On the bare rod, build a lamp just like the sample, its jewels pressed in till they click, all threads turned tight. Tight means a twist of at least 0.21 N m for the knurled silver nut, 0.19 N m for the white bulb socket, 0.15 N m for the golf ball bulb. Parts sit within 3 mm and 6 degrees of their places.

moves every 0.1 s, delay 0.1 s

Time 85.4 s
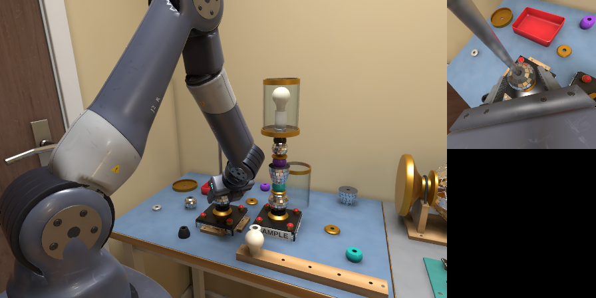C517 R496593437473571565592500539069e487476375

R520489467501502501500
R530493461500503500500
R539496458499503499492
R547499461498503499500
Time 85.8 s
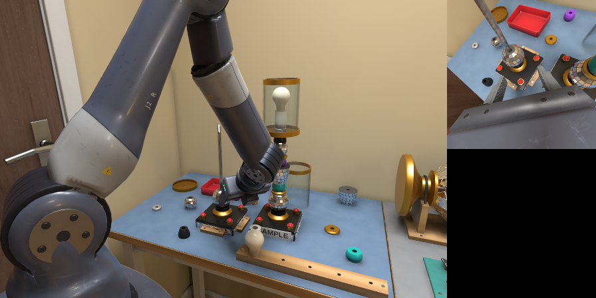C517 R509589420475570567594500535069e492472361

R551501469497503500500
R553505480498502500500
R554507491500501500500
R557508500501502500500
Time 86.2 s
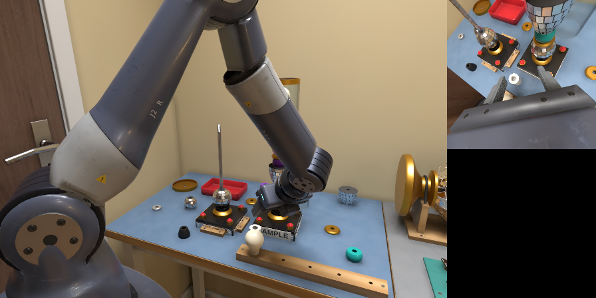C517 R532591410477572566595501532060e503477354

R558508507501503500500
R558508511501504500500
R557508512501505499500
R552509512500505499500
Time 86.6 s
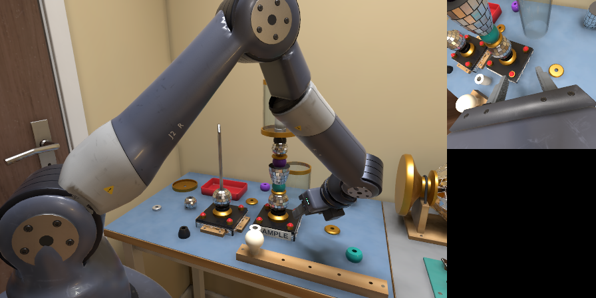C517 R554594413479571568596501528061e512487355

R545510512500505499500
R531511509
R517510506501502500500
R508507503
